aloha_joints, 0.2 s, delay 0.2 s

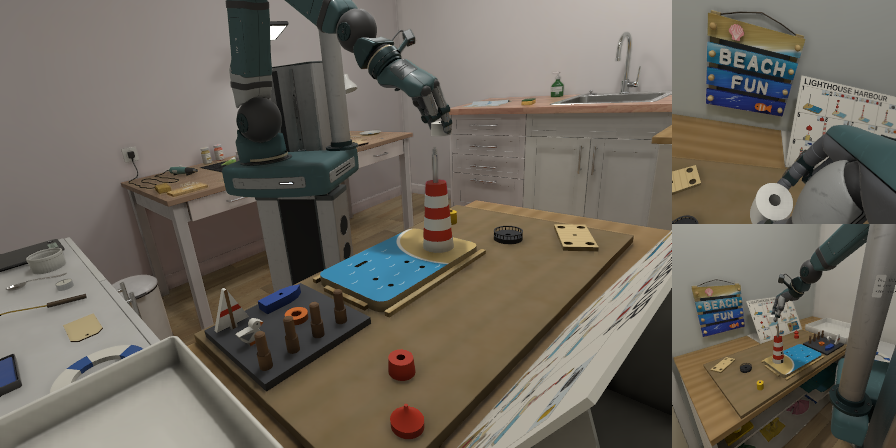R joints -68 2 124 10 38, 222 483 1129, -26 33 -91, 78 62 0, 18, tips 15 23 124, 16 68 126, 7 44 63. Torso joints 670. Base. Camera 1003 603 1239, -86 -39 -34, -37 92 -12
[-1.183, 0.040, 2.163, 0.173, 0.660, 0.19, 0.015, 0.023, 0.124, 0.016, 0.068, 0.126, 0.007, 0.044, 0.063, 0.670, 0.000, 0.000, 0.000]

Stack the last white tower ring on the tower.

[-1.133, 0.055, 2.179, 0.144, 0.659, 0.03, 0.016, 0.037, 0.121, 0.017, 0.054, 0.123, 0.007, 0.044, 0.063, 0.670, 0.000, 0.000, 0.000]
